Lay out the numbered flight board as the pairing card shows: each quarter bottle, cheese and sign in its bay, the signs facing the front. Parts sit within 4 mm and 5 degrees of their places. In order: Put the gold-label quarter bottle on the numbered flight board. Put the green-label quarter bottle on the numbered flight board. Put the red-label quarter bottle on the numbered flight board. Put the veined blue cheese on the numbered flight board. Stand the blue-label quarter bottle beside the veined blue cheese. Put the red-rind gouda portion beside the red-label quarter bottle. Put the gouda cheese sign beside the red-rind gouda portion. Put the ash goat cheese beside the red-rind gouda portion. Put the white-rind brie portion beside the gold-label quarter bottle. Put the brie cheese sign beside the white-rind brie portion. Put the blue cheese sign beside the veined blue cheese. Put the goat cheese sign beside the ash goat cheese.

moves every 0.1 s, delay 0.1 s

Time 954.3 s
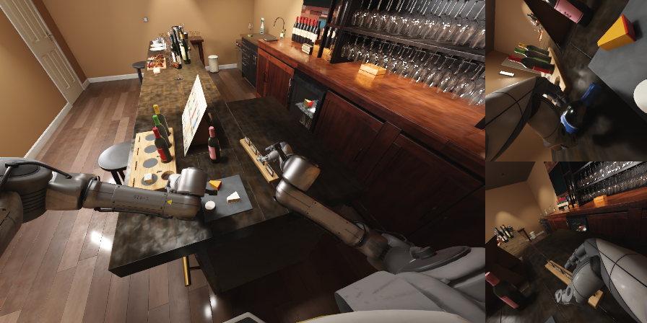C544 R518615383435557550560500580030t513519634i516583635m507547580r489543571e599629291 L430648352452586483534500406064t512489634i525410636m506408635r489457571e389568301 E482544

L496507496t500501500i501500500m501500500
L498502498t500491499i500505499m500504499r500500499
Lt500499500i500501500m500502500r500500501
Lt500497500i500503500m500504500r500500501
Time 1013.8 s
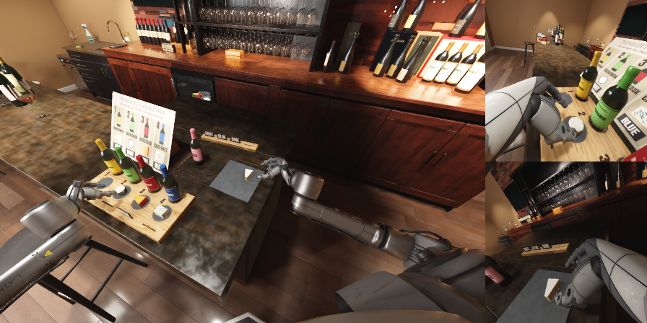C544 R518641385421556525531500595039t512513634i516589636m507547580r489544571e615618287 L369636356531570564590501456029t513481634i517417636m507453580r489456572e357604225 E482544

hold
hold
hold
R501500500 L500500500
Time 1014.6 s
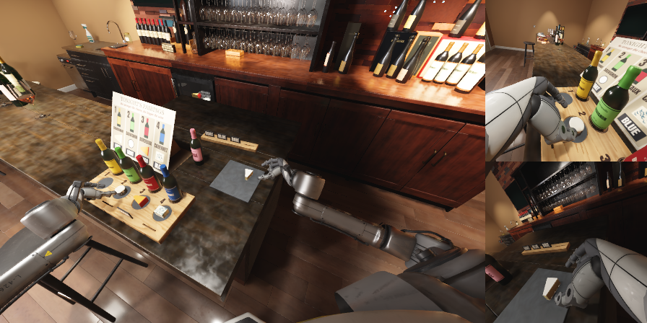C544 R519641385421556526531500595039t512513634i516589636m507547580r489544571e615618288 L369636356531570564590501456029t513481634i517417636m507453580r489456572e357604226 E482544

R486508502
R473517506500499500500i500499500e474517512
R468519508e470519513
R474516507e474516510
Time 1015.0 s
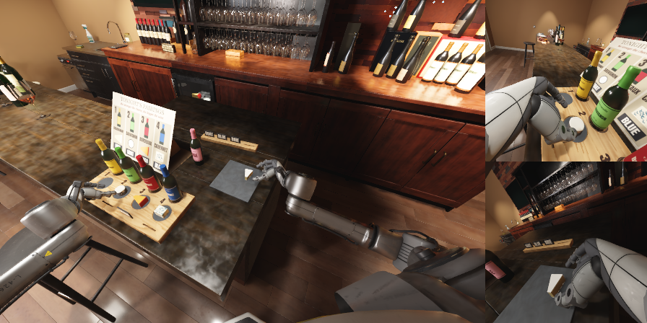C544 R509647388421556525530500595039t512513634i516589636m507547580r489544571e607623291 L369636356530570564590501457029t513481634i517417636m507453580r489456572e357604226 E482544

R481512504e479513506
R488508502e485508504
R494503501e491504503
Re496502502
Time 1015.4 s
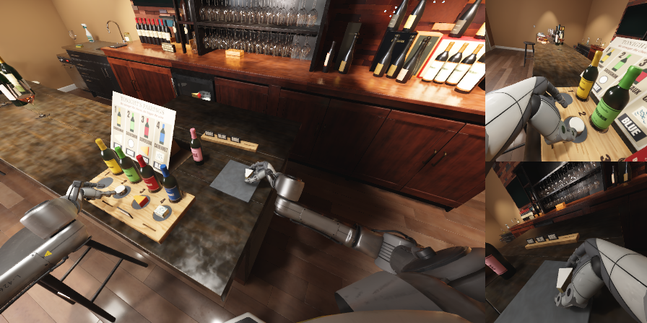C544 R504651389421556525530500595039t512513634i516589636m507547580r489544571e601627292 L369636356531570564590501456029t513481634i517417636m507453580r489456572e357604226 E482544

R501500499
Rt500499500i500499500
Rt500503500i500495500
Rt501506500 L501499499
Rt501509500i500495500
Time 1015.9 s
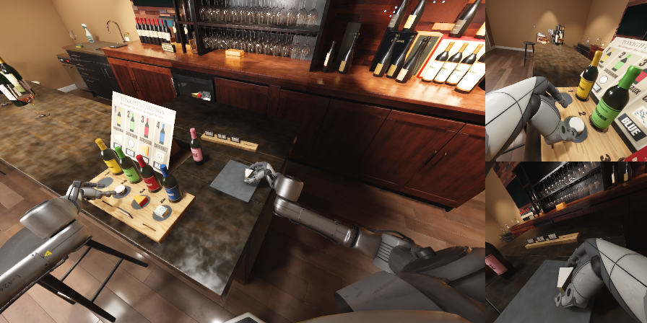C544 R504651389421556525530500595036t513514634i516586636m507547580r489544571e601627292 L369636356531570564590501456029t513481634i517417636m507453580r489456572e357604226 E482544

Rt500503500
Rt500498500i501496500m500500499r500500499
Rt500498500i501498500m499500500r500500501
Rt500502500i500497500r500500501
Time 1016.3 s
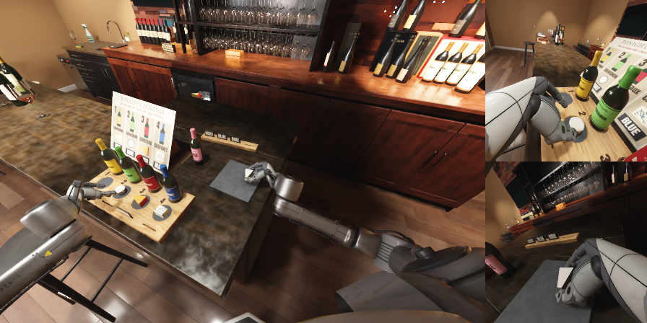C544 R504651389421556525530500595030t513518634i516581636m507547580r489544571e601627292 L369636356531570564590501456029t513481634i517417636m507453580r489456572e357604226 E482544

Rt501505500m500500501
Rt500502499i500497499m500500499r500500499
R500498499t500502499i500496499m500500498r500500498
R501493499
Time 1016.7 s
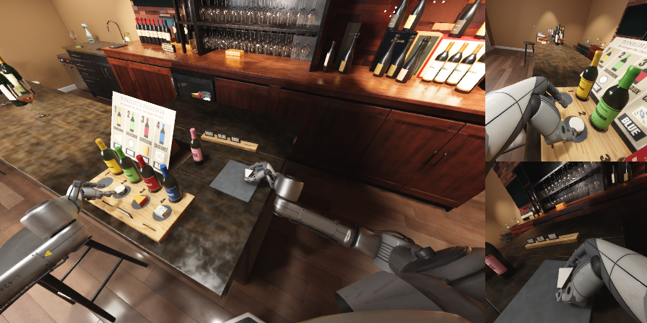C544 R504651389421556525530500595028t513519634i516580635m507547580r489544571e601627292 L369636356531570564590501456029t513481634i517417636m507453580r489456572e357604226 E482544

R501486499m500500498r500500498
R501475499e507488512
R500468499e509485515
R501475500e506488512
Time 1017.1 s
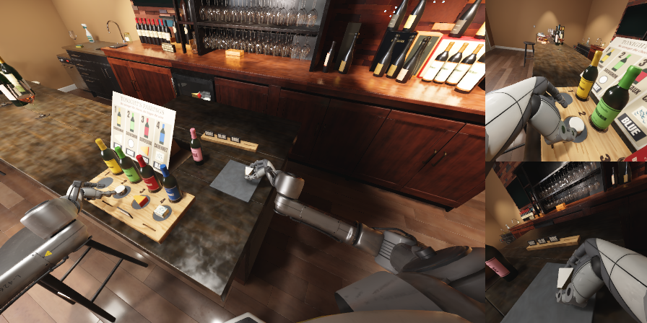C544 R504642389421556525530500595028t513519634i516579635m506547577r489544569e604623295 L369636356531570564590501456029t513481634i517417636m507453580r489456572e357604226 E482544

Re502495506
R501498499
hold
hold
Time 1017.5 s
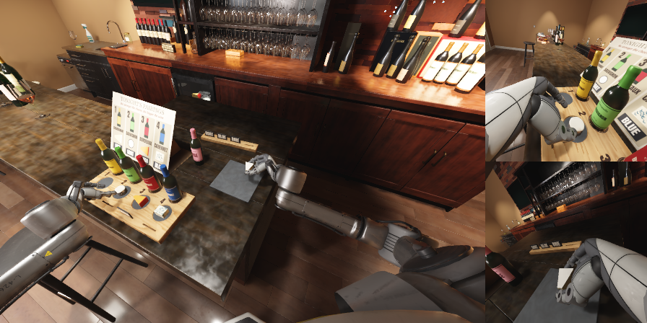C544 R504639389421556525530500595028t513519634i516579635m506547577r489544569e605622296 L369636356531570564590501456029t513481634i517417636m507453580r489456572e357604226 E482544

hold
R520490500500508500500
R540481501500515500500e512499486
R551476501500519499500e516496484
R551477501500519499500e514496487
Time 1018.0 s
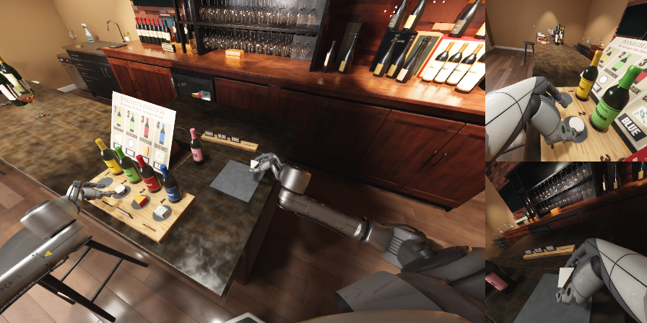C544 R517634390426556537545500589028t513519634i516579635m506547577r489544569e609621292 L369636356531570564590501456029t513481634i517417636m507453580r489456572e358604225 E482544

R551477502500519499500e512496488
R551477502500519500500e510496490
R550476502500520500500e509495493
R550476502500520499500e508495496
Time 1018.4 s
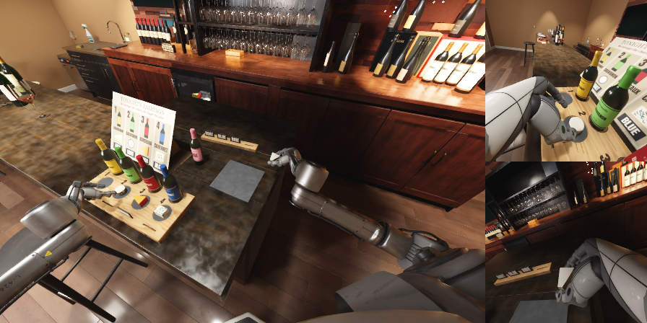C544 R535626391437557553564500577028t513519634i516579635m506547577r489544569e614619287 L369636356531570564590501456029t513481634i517417636m507453580r489456572e357604226 E482544

R550476503500520499500e506495499
R550476503500520499500e505494501
R550477503500520499500e505494503
R550476502500520499500e504493505
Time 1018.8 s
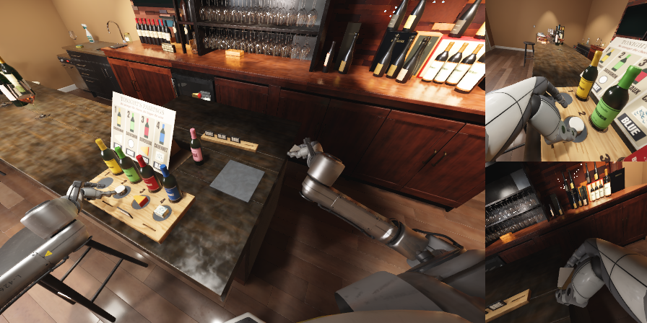C544 R559616394456558569584500554028t513519634i516579635m506547577r489544569e617617286 L369636356531570564590501456029t513481634i517417636m507453580r489456572e357604226 E482544

R550476502499520499500e503493507
R550476503499519499500e503492509
R549477503500519500500e502492510
R549476503500520500500e502491512
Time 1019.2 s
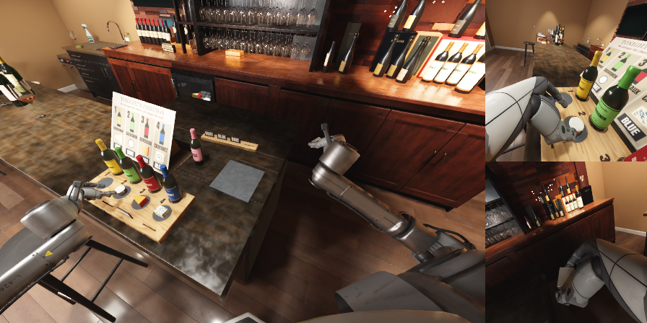C544 R577608395473559577594500533028t513519634i516579635m506547577r489544569e620613288 L369636356531570564590501456029t513481634i517417636m507453580r489456572e357604226 E482544

R549476504499520499500e501490515
R550476504499520499500e500489516
R550476504500520499500e500488517
R550476504500520500500e500487518
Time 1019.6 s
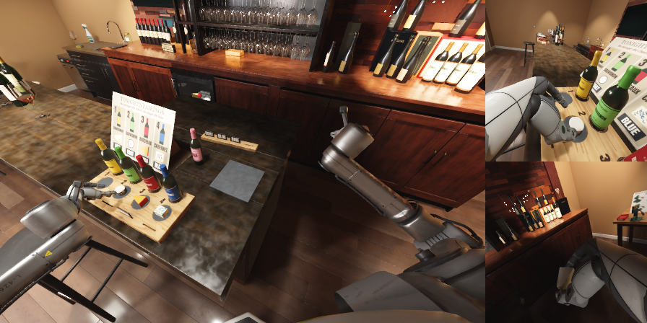C544 R598599397495559580600500506027t513519634i516579635m506547577r489544569e621609293 L369636356531570564590501456029t513481634i517417636m507453580r489456572e357604226 E482544

R549476504499520500500e501485519
R549475504499520500500e501483520
R550475504499520499500e500482521
R550476504500520499500e500481521
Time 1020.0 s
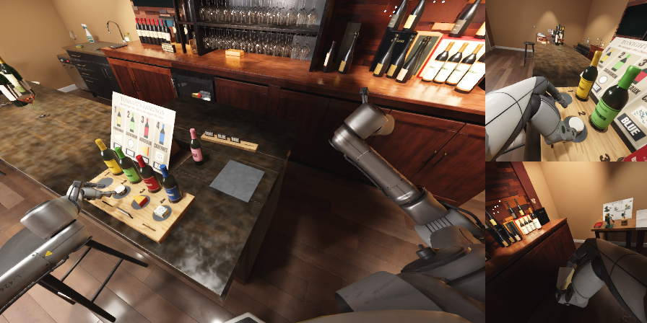C544 R619589399516560578598500480027t513519634i516579635m506547577r489544569e621603299 L369636356530570564590501456029t513481634i517417636m507453580r489456572e357604226 E482544

R549475504500520500500e499479522
R546477503500519500500e499479521
R530484501500512500500
R512493500
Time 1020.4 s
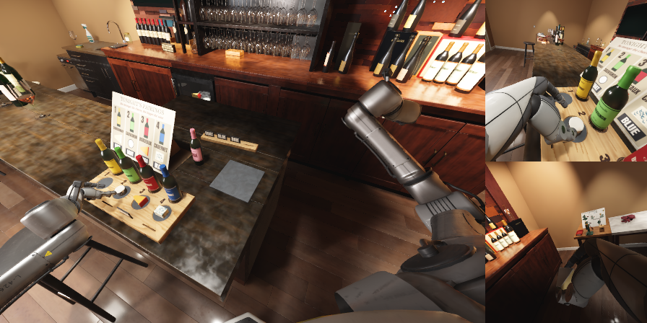C544 R639580401536561571589500454027t513519634i516579635m506547577r489544569e621595306 L369636356530570564590501456029t513481634i517417636m507453580r489456572e357604225 E482544

hold
R500498498500501499500
hold
hold
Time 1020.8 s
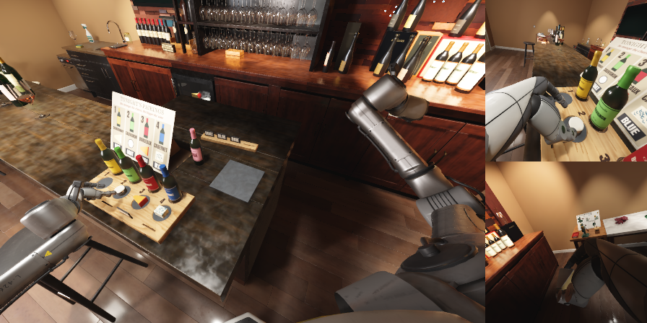C544 R640580401537561570588499453027t513519634i516579635m506547577r489544569e621595307 L369636356530570564590501456029t513481634i517417636m507453580r489456572e357604225 E482544

hold
hold
R499499498
R499498497
hold
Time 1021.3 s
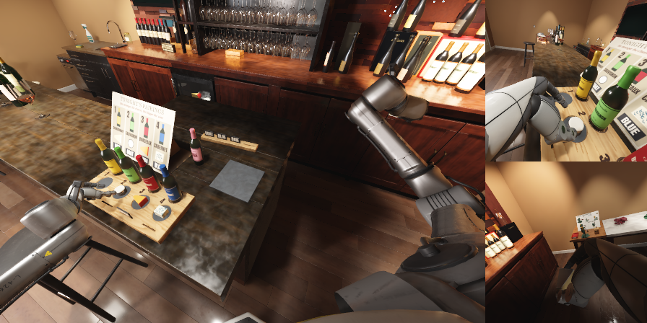C544 R640580401537561570588499453027t513519634i516579635m506547577r489544569e621595306 L369636356530570564590501456029t513481634i517417636m507453580r489456572e357604225 E482544

hold
hold
B500501500
B501506500
B502513500
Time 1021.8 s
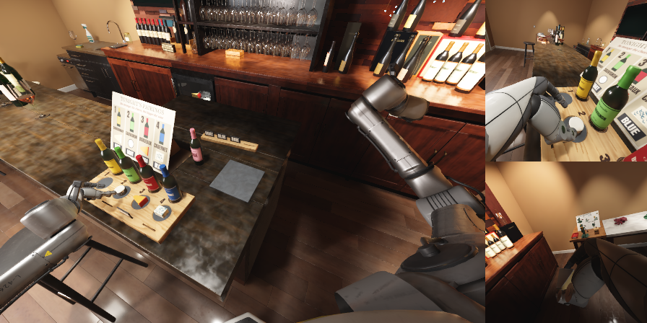C544 R640580401537561570588500453027t513519634i516579635m506547577r489544569e621595306 L368636356530570564590501456029t513481634i517417636m507453580r489456572e356604225 E482544

R497498498 B502520500
B503527500
B504534501
B505540501
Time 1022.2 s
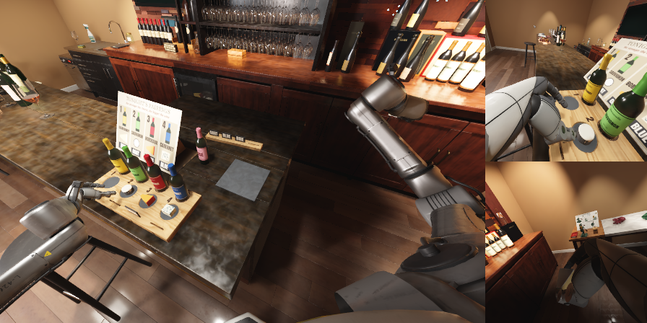C544 R639580401537561570588499453027t513519634i516579635m506547577r489544569e620595306 L368636356530570564590501457029t513481634i517417636m507453580r489456572e356604225 E482544

B505546501
B506552500
B506557500
B507561501
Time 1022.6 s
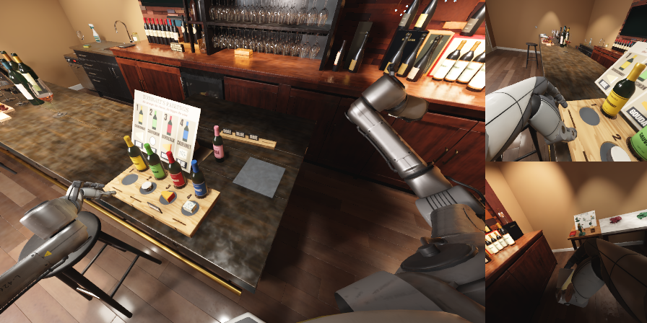C544 R640580401537561570588499453027t513519634i516579635m506547577r489544569e624595307 L368636356530570564590501457029t513481634i517417636m507453580r489456572e359604226 E482544

B508565501
B508569501
B508572501
B508574501
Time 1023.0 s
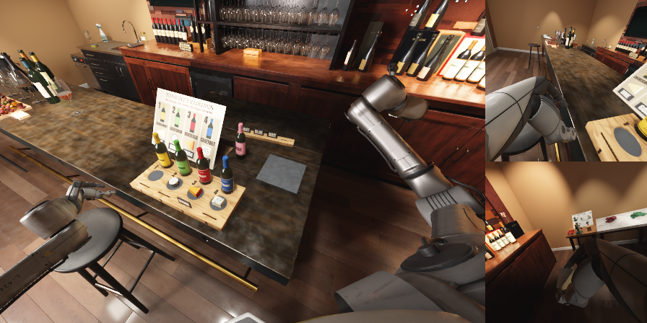C544 R640580401537561570588499453027t513519634i516579635m506547577r489544569e625595307 L368636356530570564590501456029t513481634i517417636m507453580r489456572e361604226 E482544

B509575501
R499498498 B509576501
B509577501
B509577501
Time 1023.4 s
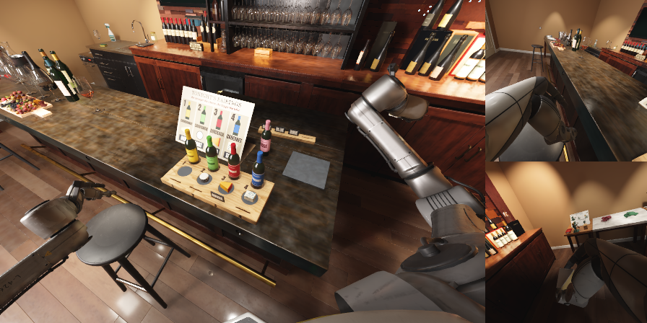C544 R640580401537561570588499453027t513519634i516579635m506547577r489544569e621595306 L369636356530570564590501456029t513481634i517417636m507453580r489456572e357604225 E482544

B509575501
B509573501
B508571501
B507569501
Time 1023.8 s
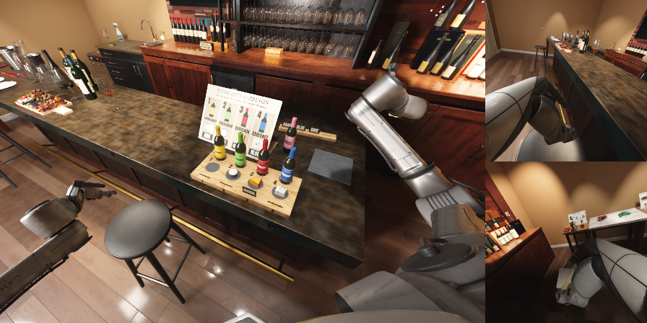C544 R640580401538561570588499453027t513519634i516579635m506547577r489544569e625595307 L369636356531570564590501456029t513481634i517417636m507453580r489456572e361604226 E482544

B507565501
B507561501
B507556501
B506550500
